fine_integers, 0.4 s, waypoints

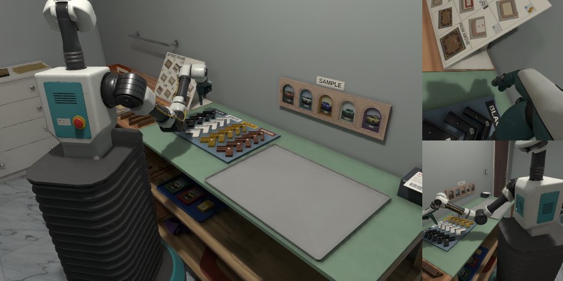R 666 -274 124, 10 1 -100, 99 10 10, 96, tips 15 -12 123, 24 106 124, 7 106 125, -10 40 66, -22 39 60. Base. Camera -942 -692 754, 86 21 -47, 20 -98 -6
66610,-27370,12396,20605,22768,1115,9600,1475,-1232,12294,2413,10604,12417,654,10593,12540,-970,3999,6633,-2163,3875,5963,0,0,0

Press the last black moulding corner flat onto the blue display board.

63828,-25011,13460,20687,22893,968,9600,1480,-1276,12303,2405,10580,12461,649,10611,12538,-973,3992,6631,-2143,3872,5963,40,6,-1
